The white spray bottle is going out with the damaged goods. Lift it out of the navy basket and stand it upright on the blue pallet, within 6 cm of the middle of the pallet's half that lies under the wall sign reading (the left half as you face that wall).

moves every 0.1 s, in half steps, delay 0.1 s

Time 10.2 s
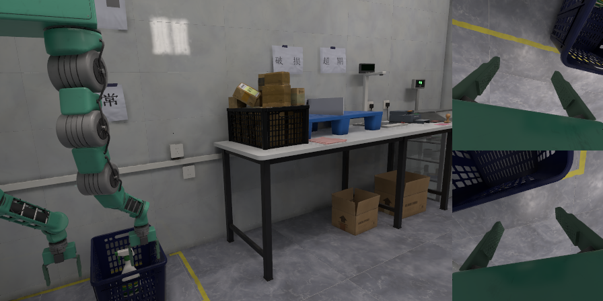C511 R399677524500600500590500544104e399556448 L322677496500600500590500545104e305545433

hold
B504500501
B513500503
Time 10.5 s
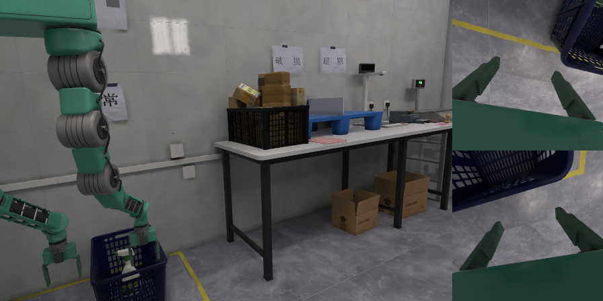C511 R399677524500600500590500545104e399556449 L322677496500600500589500545104e305545434

B526500506
B539500510
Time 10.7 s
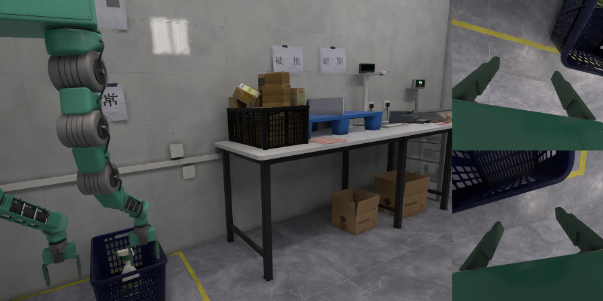C511 R398677525500600500589500545104e398556450 L321677497500600500589500545104e304545435

B549501513
B557501514
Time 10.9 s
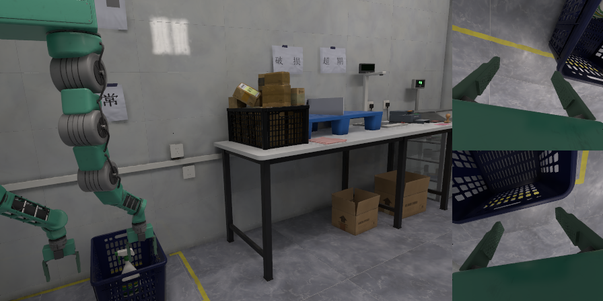C511 R392677535500600500589500546104e394556458 L316677506500600500589500547104e300545441

B562501515
B564501516
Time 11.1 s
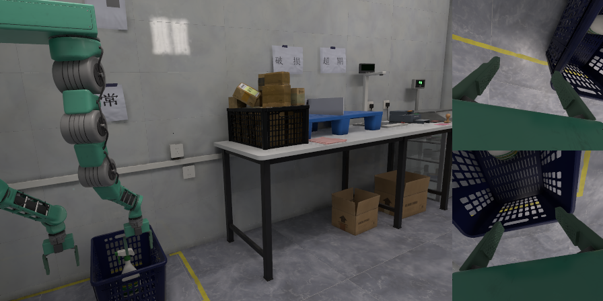C511 R383677548500600500588500548104e388556470 L307677517500600500587500548104e294545451

B562501516
B558501515
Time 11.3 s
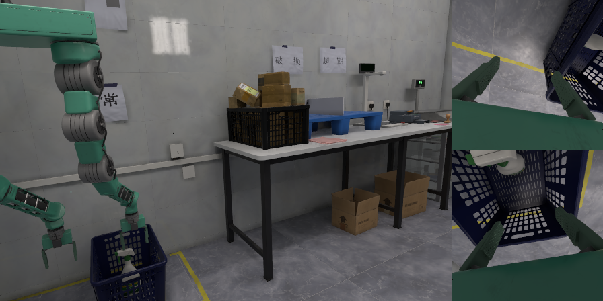C511 R373677562500600500586500551104e380556483 L298677529500600500586500551104e287545462

B552501513
B543500511
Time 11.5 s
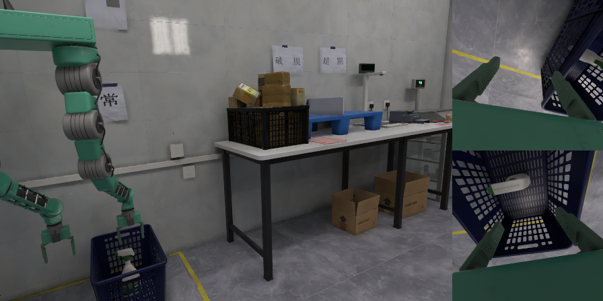C511 R364677574500600500585500552104e373556495 L290677539500600500585500553104e280545472

B531500508
B518500505
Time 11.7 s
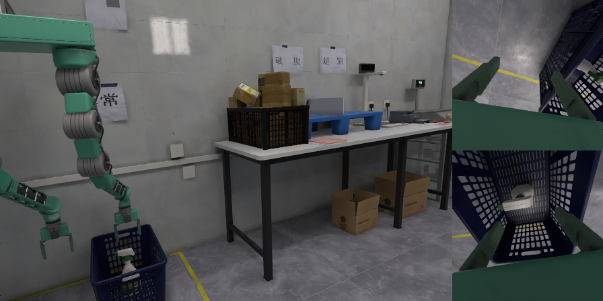C511 R357677582500600500584500554104e367556505 L284677546500600500584500554104e275545480

hold
hold
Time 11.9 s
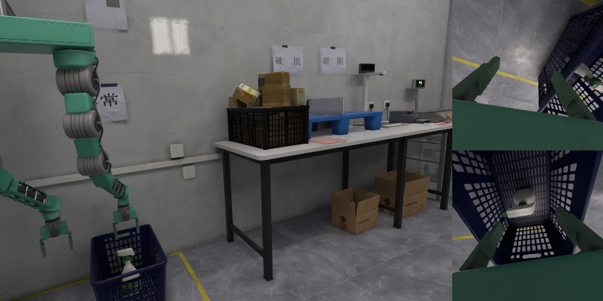C511 R355677585500600500584500554104e364556509 L282677549500600500584500554104e272545484

hold
hold
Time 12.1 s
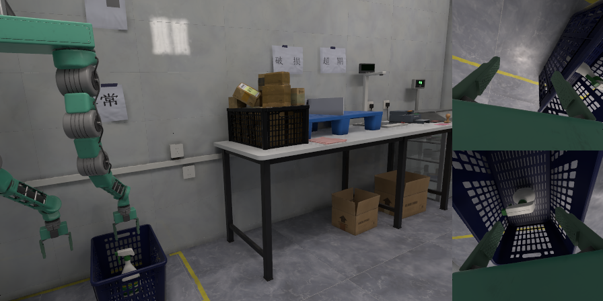C511 R356677583500600500584500554104e364556509 L283677547500600500584500554104e272545483

hold
hold
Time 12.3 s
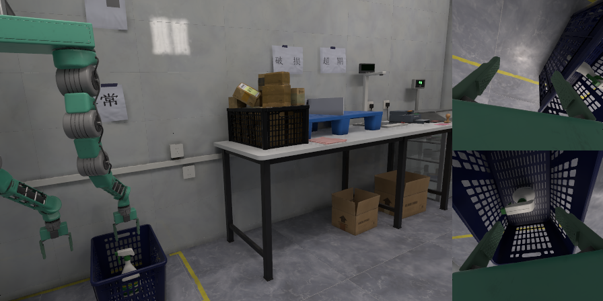C511 R356677583500600500584500554104e364556509 L283677547500600500584500554104e273545483

hold
hold
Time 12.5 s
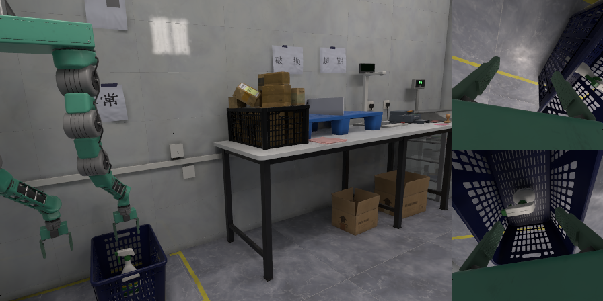C511 R356677584500600500584500554104e364556509 L283677548500600500584500554104e273545483

hold
hold
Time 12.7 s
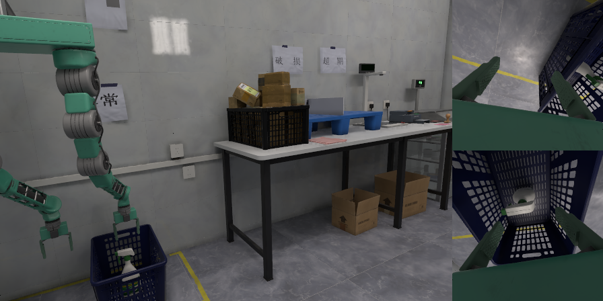C511 R356677584500600500584500554104e364556509 L283677547500600500584500554104e272545483

hold
R500498500 L500504500e500504500
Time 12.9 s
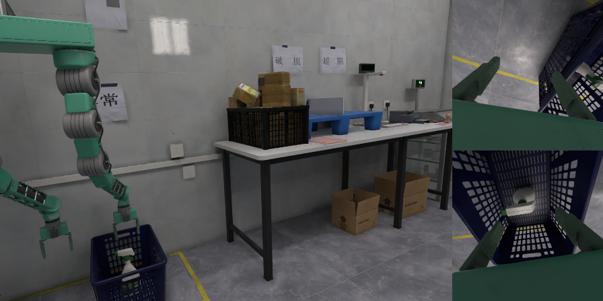C511 R356677584500600500584500554104e364556509 L283677548500600500584500554104e272545483

Re501510491 L500510500e500510500
Re501518487 L500520500e500520500
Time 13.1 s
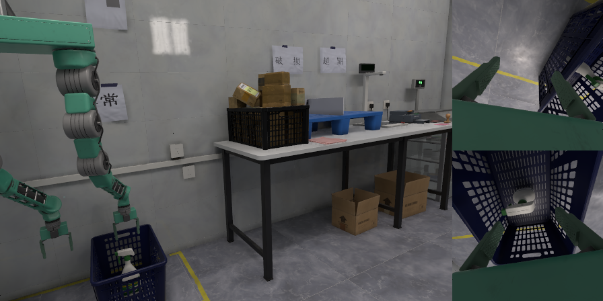C511 R356677584500600500584500554104e364556509 L283678548500600500584500554104e272545484

Re502526482 L500528500e500528500
Re502534478 L500534500e499536498
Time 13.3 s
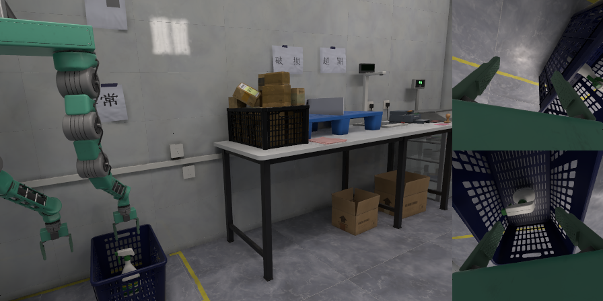C511 R356677584500600500584500554104e364559507 L283681548500600500584500554104e272548484

Re503538475 L500538500e499540498
Re502538478 L500540500e499540498
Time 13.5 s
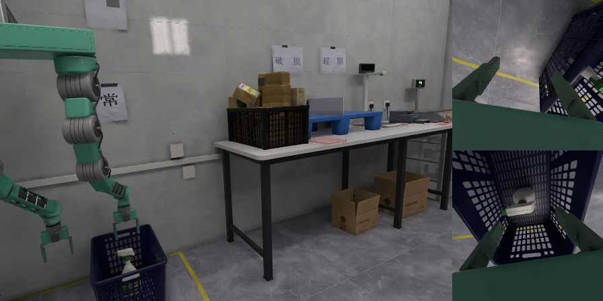C511 R356677584500600500584500554104e365563504 L283685547500600500584500554104e272552484

Re503534480 L500538500e500538500
Re502530484 L500532500e499534498
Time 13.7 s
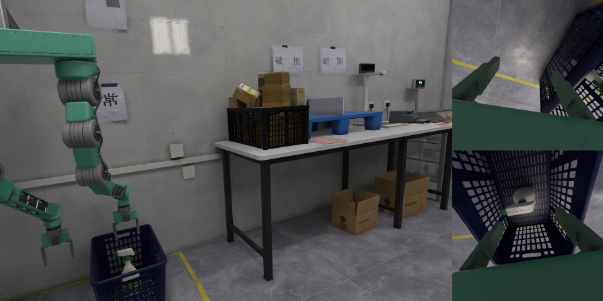C511 R356677584500600500584500554104e365565503 L283688547500600500584500554104e272554484

R500502500e502524488 L501526502e499528498
Re502518493 L500518500e500518500
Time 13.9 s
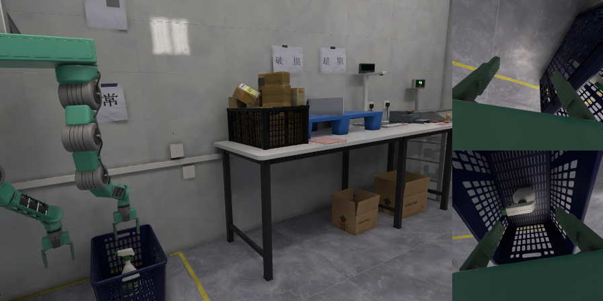C511 R356677584500600500584500554104e365568501 L283691547500600500584500554104e272558484

Le500508500
L500502500
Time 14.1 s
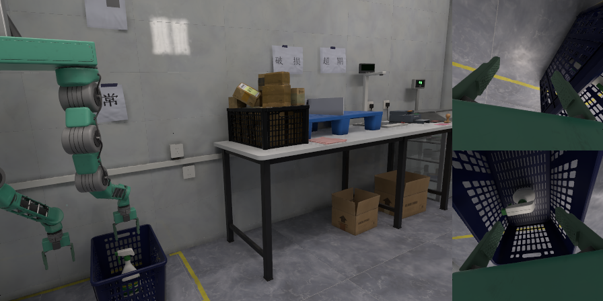C511 R356677584500600500584500554104e365570500 L283692548500600500584500554104e272560483

hold
hold
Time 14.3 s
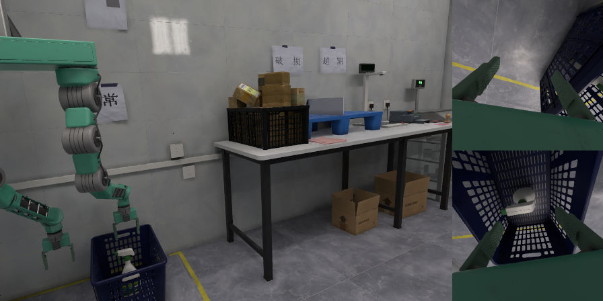C511 R356677584500600500584500554104e365571500 L283692547500600500584500554104e272560484

R498502501502508499500
R497506497504516499500
